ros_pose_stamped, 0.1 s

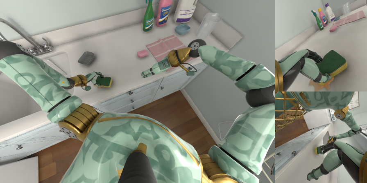R 382 54 181, 26 36 -90, -73 69 6, 76, tips 13 -5 104, 18 84 105, 3 84 105. L 304 362 26, 15 -29 -95, -98 -19 -10, 44, tips 13 -13 105, 18 -69 105, 4 -69 106. Camera 111 24 563, 36 14 -92, 36 -93 0
right_pose: {position: {x: 0.3821, y: 0.0538, z: 0.1810}, orientation: {x: -0.380, y: 0.897, z: 0.115, w: 0.195}}
right_gripper: {position: 0.0765}
right_thumb: {thumb_x: 0.0127, thumb_y: -0.0054, thumb_z: 0.1044}
right_index: {index_x: 0.0176, index_y: 0.0836, index_z: 0.1052}
right_middle: {middle_x: 0.0034, middle_y: 0.0838, middle_z: 0.1050}
left_pose: {position: {x: 0.3041, y: 0.3620, z: 0.0263}, orientation: {x: 0.755, y: -0.635, z: 0.152, w: 0.062}}
left_gripper: {position: 0.0440}
left_thumb: {thumb_x: 0.0134, thumb_y: -0.0126, thumb_z: 0.1048}
left_index: {index_x: 0.0178, index_y: -0.0693, index_z: 0.1053}
left_middle: {middle_x: 0.0037, middle_y: -0.0692, middle_z: 0.1056}

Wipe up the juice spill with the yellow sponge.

right_pose: {position: {x: 0.3820, y: 0.0539, z: 0.1812}, orientation: {x: -0.380, y: 0.897, z: 0.115, w: 0.195}}
right_gripper: {position: 0.0769}
right_thumb: {thumb_x: 0.0132, thumb_y: -0.0057, thumb_z: 0.1040}
right_index: {index_x: 0.0175, index_y: 0.0839, index_z: 0.1056}
right_middle: {middle_x: 0.0035, middle_y: 0.0837, middle_z: 0.1053}
left_pose: {position: {x: 0.2858, y: 0.3661, z: 0.0248}, orientation: {x: 0.754, y: -0.636, z: 0.150, w: 0.065}}
left_gripper: {position: 0.0293}
left_thumb: {thumb_x: 0.0124, thumb_y: -0.0154, thumb_z: 0.1048}
left_index: {index_x: 0.0178, index_y: -0.0663, index_z: 0.1053}
left_middle: {middle_x: 0.0036, middle_y: -0.0663, middle_z: 0.1056}
